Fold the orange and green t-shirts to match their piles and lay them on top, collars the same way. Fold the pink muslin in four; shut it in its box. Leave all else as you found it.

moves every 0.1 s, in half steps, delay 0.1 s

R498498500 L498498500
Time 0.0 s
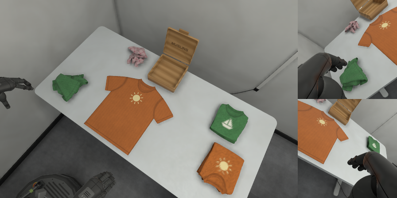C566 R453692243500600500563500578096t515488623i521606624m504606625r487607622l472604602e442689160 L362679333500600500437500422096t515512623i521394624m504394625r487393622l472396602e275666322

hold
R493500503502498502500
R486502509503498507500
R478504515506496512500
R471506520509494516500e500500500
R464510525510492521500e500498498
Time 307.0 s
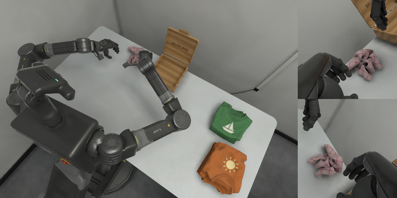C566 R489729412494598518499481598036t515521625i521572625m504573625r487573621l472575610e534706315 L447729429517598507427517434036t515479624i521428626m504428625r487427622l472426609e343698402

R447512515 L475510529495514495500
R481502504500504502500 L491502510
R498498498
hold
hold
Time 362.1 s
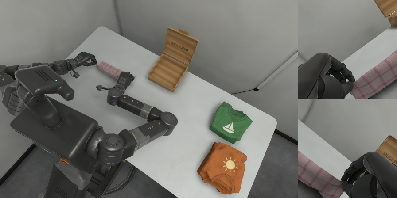C566 R466747392510589545532455583000t515545622i521557624m505554623r488552622l473554609e524725313 L413747422535589529442545432000t516454622i524445625m504447624r488451621l472449609e305706375

R484528472 L484528472
R484528472 L486526472
R484528470 L486526470
R484526470e494516492 L484526470
R487520475498500502500 L487520476500500502500
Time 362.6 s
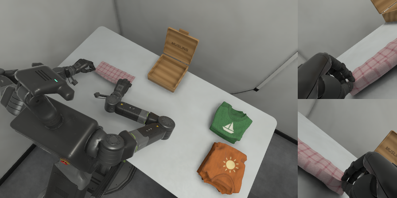C566 R462755384510589545532455583000t515545622i521557624m505554623r488552622l473554609e522731310 L409755415535589529442545432000t516454622i524445625m504447624r488451621l472449609e302706370

R490512481 L492514482
R491510484496500501500 L493510484497500503500
R493510486496500501500 L493508484495500503500e498488502
R496506491 L494504488
hold
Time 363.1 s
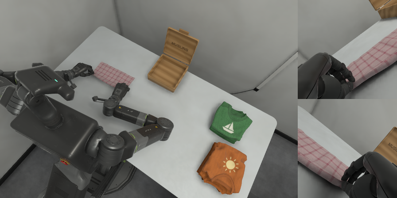C566 R459758381509590542532457585000t515545622i521557624m505554623r488552622l473554609e521733310 L407758411533590527441542431000t516454622i524445625m504447624r488451621l472449609e301704370

hold
R502498498
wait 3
R501498496t502515493i500489496m500497499r500502500l499502500 L500498498t502483492i496513495m501504498r500498500l500498500
Rt501500500i500497500m500503501r500505500l499506500 Lt500500499i497503498m500497500r500492501l500493500
Rt500490503i500503501m499506502r500507500l499507500 L501498496t500508502i498499500m500496501r500492500l500494500
R499498496t499485503i500507501m499510502r500508500l500507500 L499498496t500516502i499492500m500490501r500490500l500488500
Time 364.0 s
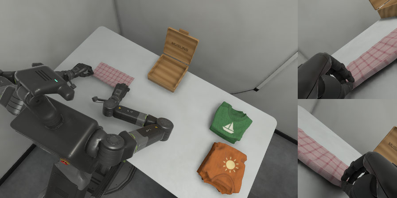C566 R459758380509590542532457585000t516543622i521557625m504555624r488555622l472558609e521733309 L406758411533590527441542431000t514455622i521444625m504445625r488446622l472445609e301704370

Rt499488502i500504500m500504501r500504500l500503500 L499498496t501512503i499497500m500495501r500497500l500496500
Rt500491500i500506500m500506500r500506500l501506500 Lt500511501i500493500m500493500r500493500l500493500
R500498498t500496500m500503500 L501496496i500495500m500496500r500494500l500495500
Rl500504500 Li500496500
Lt500501500i500498500
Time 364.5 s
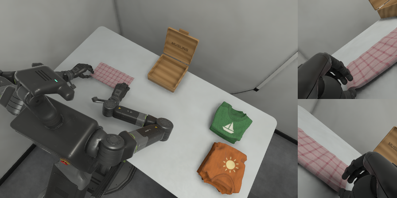C566 R459758380509590542532457585020t515529624i521564625m504565625r487565622l473566609e521733309 L406758410533590527441542431020t515471625i521436625m504436625r488436621l472434610e300703369

hold
R500498498t500499500i500501500m500502500r500502500l500502500 Lt500501500i500498500m500498500r500499500l500498500
hold
R501496496i500501500m500501500 L500496498i500499500r500499500
hold
Rt500498500i500502500m500501500r500502500l500502500 Lt500502500i500499500m500498500r500498500l501498500
hold
R500498498r500501500 Lm500499500
Rm500501500 L501496496
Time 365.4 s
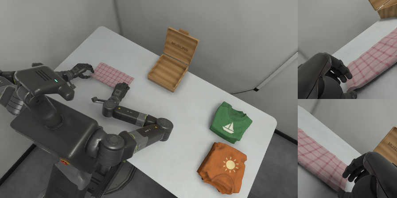C566 R459758380509590542532457585026t515526624i521568625m504567625r487569622l473570609e520733309 L406758410533590527441542431027t515474625i521433625m504432625r487432622l473430610e300703369

R500496498i500501500 L501496496500500502500t500501500i500499500r500499500
R502488498495498503500 L498488500497500503500
R505480497491496504500t500499500m500501500r500501500l500501500 L498480502494500507500i500499500m500499500l500499500
R505476495489496504500 L496474501492502508500
R503476495489496504500i500501500m500501500l500501500 L496476501492502508500t500501500i500499500r500499500
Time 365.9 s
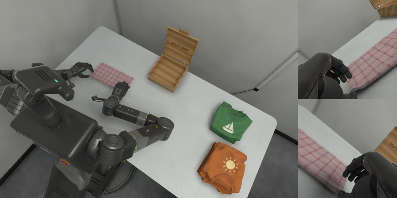C566 R459755379506593537531463587028t515525624i521568625m504569626r487569622l473571609e522731310 L405755410530593523439537430028t515475625i521432625m504432625r487431622l473429610e300700370

R503474497491496504500t500499500r500501500 L496474501492502508500m500499500
R505476497491496504500e510480510 L496476499492500506500
L498484500
R503494497 L500492498500500502500
hold
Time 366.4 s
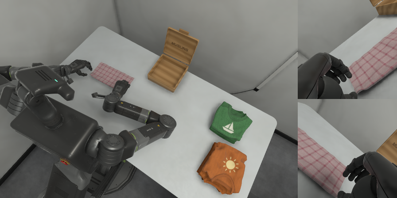C566 R460751378503595532530469590030t515525624i521569625m504569626r487570622l473572609e524728312 L404751410525595519437531429030t515475624i521431625m504431625r487430622l473429610e300697371

R500498498
hold
R497494503498494500500 L500494502500502502500l500499500
R493486511494482499500 L495486505497506503500
R494480517492472498500 L492480508495510503500t500501500i500499500m500499500r500499500
R494480519492468500500 L492478508495510503500
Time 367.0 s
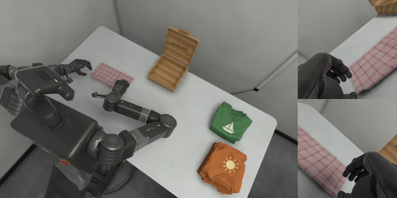C566 R459749380501596529522471593030t515525624i521569625m504569626r487570622l473572609e525725313 L403749411524596517435529430030t515475624i521431625m504431625r487430622l473428610e299694371

R492480517492468500500 L492476508495510505500i500499500l500499500
R490478518492468498500e521458509 L492476506497510505500t501501500
R490478518492468498500i500499500r500499500e518456512 L492476508497510505500i500499500m500499500r500499500
R490478518492468498500 L492478508495508505500
R492480519492468500500 L492478508495508505500t500501500i500499500l500499500
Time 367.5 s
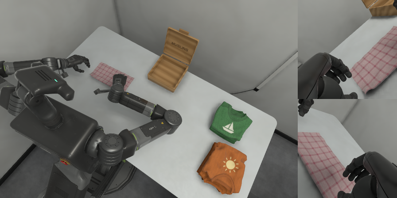C566 R456745385495598521494479598029t515525624i521569625m504569626r487570622l473572609e530715315 L401744414521597511427523435032t515477624i521429626m504429625r487429622l473427610e298689370

R492478519494468501500 L492476508497510503500
R490478518494468501500t500501500m500499500l500499500 L490476508497510503500t500501500i500499500m500499500r500499500
R490478518492468498500 L492476506495510505500t500501500
R487484522493468496500 L492480508495508505500
R481496529495466497500 L491484510498508502500
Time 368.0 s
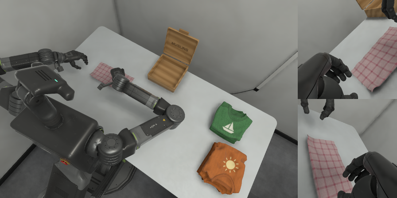C566 R453740390492599512466486593028t515525624i521568625m504568626r487569622l473571609e531706320 L398739416518598505421518441035t515478624i521428626m504428626r487427622l473426610e298687370

R478508534495464495500 L491486512500508502500
R475510535495462495500 L491486512500508502500
R475510535497462495500 L491488512500506502500
R475510535497464493500e470482540 L491488512500506502500
R477510536497464493500i500499500r500499500 L491488512500506502500
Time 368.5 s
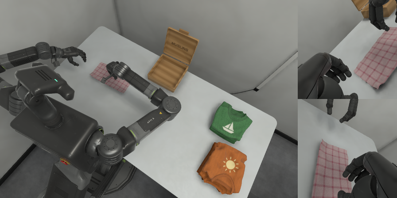C566 R447742399494600505437492577028t515525624i521568625m504568626r487569622l473571609e525702330 L396736420517599503417516446035t515478624i521428626m504428626r487427622l473426610e298687370

R475508535497462493500 L491488510500506502500
R476510533495462493500 L491488512500506502500
R475508535495462493500 L491486512500508502500
R481506529499470496500 L492490508
R491502512 L497494503
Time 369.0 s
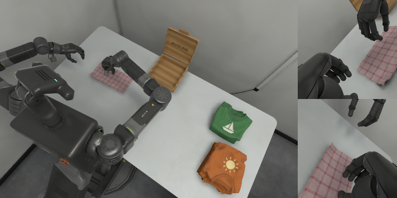C566 R440745409499600499415500552027t515525624i521567625m504568626r487568622l473571609e513701341 L393733423515599501414514451035t515478624i521428626m504428626r487427622l473426610e298687371

L500496498500500500500
R501496496500500500500
hold
R500498498
R500502498
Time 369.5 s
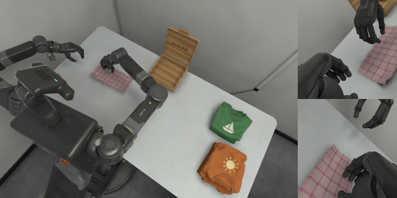C566 R440745410500600499413500549027t515525624i521567625m504568626r487568622l473571609e512701341 L393733424515599501414514451035t515478624i521428626m504428626r487427622l473426610e298687371

R501518496
R501536496
R503546495502502500500
R501548494
R501548494e497520495
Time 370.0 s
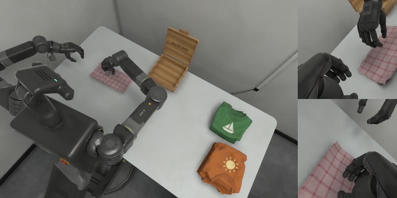C566 R440753409500600500413500550027t515525624i521567625m504568626r487568622l473571609e512706340 L393733424515599501414514451035t515478624i521428626m504428626r487427622l473426610e298687371

R501542496
R500526498
hold
hold
hold
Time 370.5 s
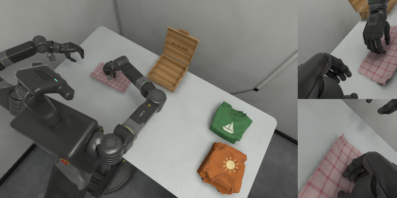C566 R440761409500600500413500550027t515525624i521567625m504568626r487568622l473571609e511708339 L393733424515599501414514451035t515478624i521428626m504428626r487427622l473426610e298687371

hold
R502502498
R500504498
R501504496
R500504498
R502504498
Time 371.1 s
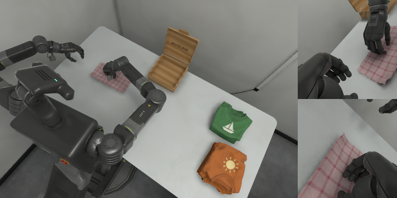C566 R440762409500600500413500550027t515525624i521567625m504568626r487568622l473571609e511709339 L393733424515599501414514451035t515478624i521428626m504428626r487427622l473426610e298687371

R500506498t500501500
hold
Rm500499500
Rt501501500
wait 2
Rt500503500i500499500m500499500r500495500l500495500
Rt501510498i500496499m500498499r500494500l500493500
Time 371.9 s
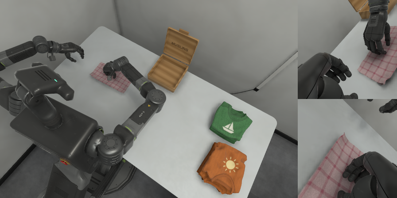C566 R440762409500600500413500550027t515525624i521567625m504567625r487568622l473571609e511709339 L393733424515599501414514451035t515478624i521428626m504428626r487427622l473426610e298687371

R503504497t501516496i500493498m500496499
Rt502516496i500492498m500495499r500497500
Rt502517494i499491497m500495498r500498500l500498500
R501502496i499493498m500496499r500498500l500498500
R500502498t500506498i500496499r500497500l500497500
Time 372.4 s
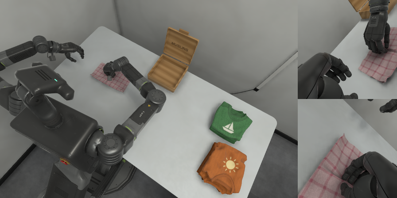C566 R440763409500600500413500550001t517544620i521558623m504561623r487561622l473563609e511709339 L393733424515599501414514451035t515478624i521428626m504428626r487427622l473426610e298687371

R500502498t500502500i500497500
Rt500500501m500499501r500498500l500498500
R502504498t499498501i500499500m500500501r500498500l500498500
Rt499496502i500500501r500498500l500498500
R503506497t499495502i500501501m500501501r500498500l500498500
Rt500497501i500501501
R503506497m500500501r500499500l500499500
Rt500503499i500498500m500499500r500499500l500499500
Rt501509497i500495499m500497500
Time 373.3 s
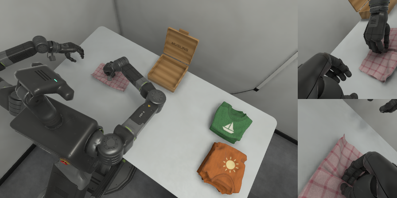C566 R440763409499600501413499550002t516540622i521556624m504558624r487556622l473558609e511710339 L393733424515599501414514451035t515478624i521428626m504428626r487427622l473426610e298687371

R503504497t502517493i500492497m500495499
Rt502519491i500490496m501495498r500499500l500499500
Rt503522490i499488496m501495498
Rt503522489i499487495m500495498r500498500l500499500
Rm500495498l500499500
Rt503523489i499485494m500494498r500498500l500498500
hold
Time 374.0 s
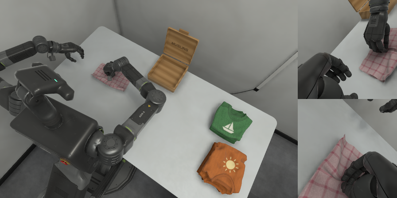C566 R440763409499600500413499550000t515543622i520557624m504555624r487553622l473555609e511709339 L393733424515599501414514451035t515478624i521428626m504428626r487427622l473426610e298687371

hold
Ri500484494r500499500l500499500
Rt504523488m500494497
hold
Rt504524488r500499500l500499500
Rm501494498
hold
R500498498500500500500
R500496498i500483494
R502494498500500498500m500494497
R503488497
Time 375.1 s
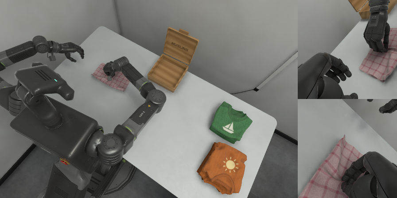C566 R440762409499600500413499550000t515543622i520557625m505554624r487552622l473554609e511709339 L393733424515599501414514451035t515478624i521428626m504428626r487427622l473426610e298687371

R503482497498502498500t504524488i500482493m500493497r500499500l500499500
R501474496
R498464498500500500500t504524488
R500456498t504525487i501482492r500499500l500499500
R502454498
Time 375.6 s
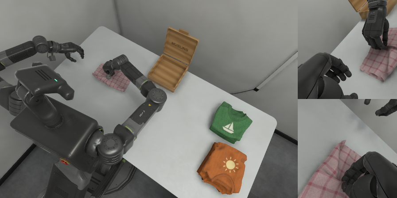C566 R440756409500600500414501550000t514544622i519557626m504553624r487551622l473553609e512706340 L393733424516599501414514451035t515478624i521428626m504428626r487427622l473426610e298687371

R500454498
R498454498
R500450498t504523488m501492497
R500446498
R500440498e502464509
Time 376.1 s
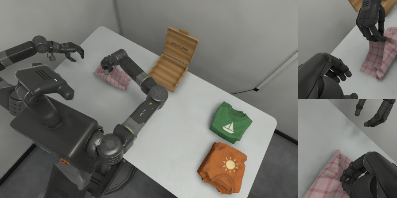C566 R440744409501600500414501550000t515546621i523555625m504554625r487550622l473552609e513700341 L393733424515599501414514451035t515478624i521428626m504428626r487427622l473426610e298687371

R498438498r500499500
R500438498l500499500
R500440498
R500438498
R500438498
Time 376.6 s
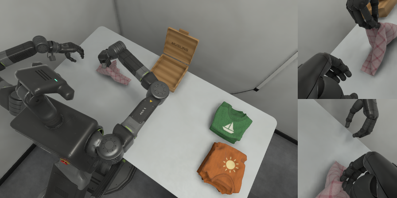C566 R440729409500600500414500550000t515546621i523555625m504554625r487549622l473551609e513691342 L393733424515599501414514451035t515478624i521428626m504428626r487427622l473426610e298687371

R500452498
R501478496
hold
hold
hold
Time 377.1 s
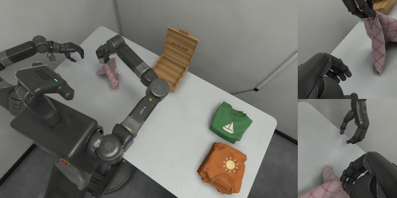C566 R440721409501600500414501550000t515546621i523555625m504554625r487549622l473551609e513688343 L393733424515599501414514451035t515478624i521428626m504428626r487427622l473426610e298687371

hold
hold
hold
hold
hold
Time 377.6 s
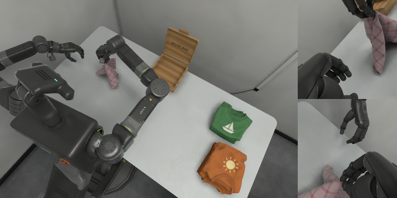C566 R440721409501600500414501550000t515546621i523555625m504554625r487549622l473551609e513688343 L393733424515599501414514451035t515478624i521428626m504428626r487427622l473426610e298687371

hold
hold
hold
hold
hold
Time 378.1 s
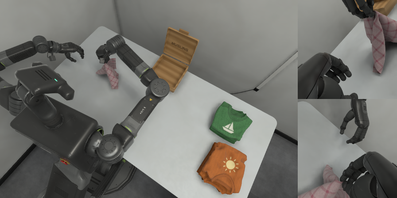C566 R440721409501600500414501550000t515546621i523555625m504554625r487549622l473551609e513688343 L393733424515599501414514451035t515478624i521428626m504428626r487427622l473426610e298687371

hold
hold
hold
hold
hold
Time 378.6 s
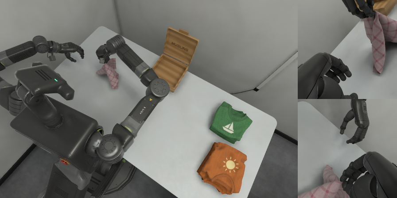C566 R440721409501600500414501550000t515546621i523555625m504554625r487549622l473551609e513688343 L393733424515599501414514451035t515478624i521428626m504428626r487427622l473426610e298687371

R513504515500504500500
R523510532500508500500
R530514540502510500500e493500505
R530514540502510500500
R530514538502510500500
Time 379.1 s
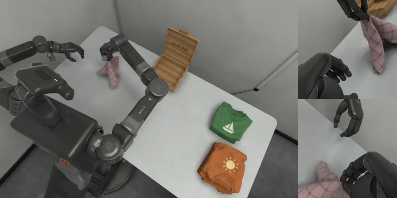C566 R445724417500600500417500556000t515546621i523555625m504554625r487549622l473551609e512689344 L393733424515599501414514451035t515478624i521428626m504428626r487427622l473426610e298687371

R530518538500510500500
R527524535500510500500
R523532532500510500500
R522536530502510500500
R522536530502510500500
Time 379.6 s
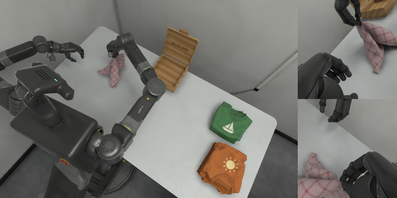C566 R452732426500600500422500563000t515546621i523555625m504554625r487549622l473551609e509692345 L393733424515599501414514451035t515478624i521428626m504428626r487427622l473426610e298687371

R524536530502510500500m500492496
R524536530500510500500
R522534530500510500500
R520536529502510500500
R522534530502510498500
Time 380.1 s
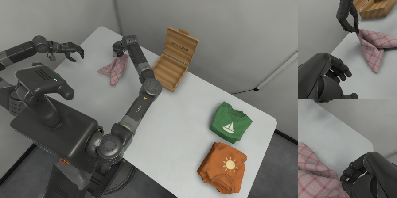C566 R458742435499600500428500569000t515546621i523555625m504554625r487549622l473551609e504697347 L393733424515599501414514451035t515478624i521428626m504428626r487427622l473426610e298687371

R522532532502512498500
R523530532500514500500
R522532532500514500500
R522530532502512500500e461494518
R520528529502512500500e461490518
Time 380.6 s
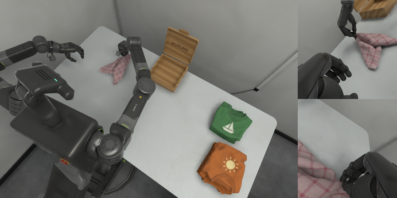C566 R463751444499600499436500577000t515547621i523555625m504554625r487549622l473551609e495698351 L393733424515599501414514451035t515478624i521428626m504428626r487427622l473426610e298687371

R514514518502508498500
hold
R502496498
hold
hold
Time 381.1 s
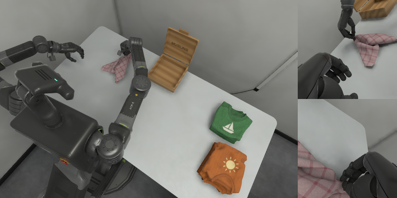C566 R465753446500600500439500579000t515547621i523555625m504554625r487549622l473551609e493697352 L393733424515599501414514451035t515478624i521428626m504428626r487427622l473426610e298687371

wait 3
Rt503516492i497488495m501495497r500503500l499503500
Rt501501499i498498498m500502499r500507500l498508500
Rt501487502i498507500m500508500r500509500l499514500
Rt501483503i499508500m500509501r500512500l500510500
Rt501482503i499508501m500508501r500508500l501507500
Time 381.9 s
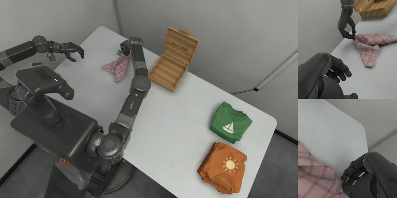C566 R465753446500600500439500579008t515537623i521560625m504560625r487558622l472563609e493697352 L393733424515599501414514451035t515478624i521428626m504428626r487427622l473426610e298687371

Rt500492502i500504501m500504501r500506500l501503500
Ri500501500m500501500r500502500
Ri500501500m500501500r500503500l500503500
R501496496t500499500i500502500m500502500l500503500
R501494496t500500499i500501500m500501500r500501500l500501500
R500492498t500496500i500503500m500504500r500504500l500503500
